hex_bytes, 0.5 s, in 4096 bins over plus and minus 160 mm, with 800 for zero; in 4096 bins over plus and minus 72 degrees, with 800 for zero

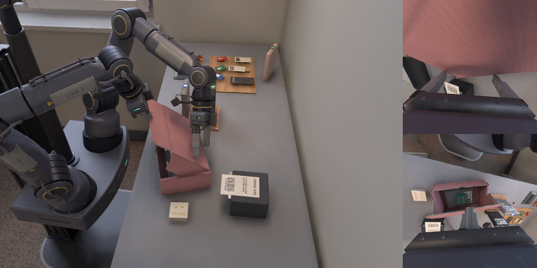R -157 640 754, 22 94 26, -25 -20 95, 0. L 2 767 745, -1 86 -50, 26 49 83, 110. Base. Camera 876, 0 69 73, 100 0 0

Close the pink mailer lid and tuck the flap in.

82480381E8037D17F5FFD81D81C83D806802808010800800800
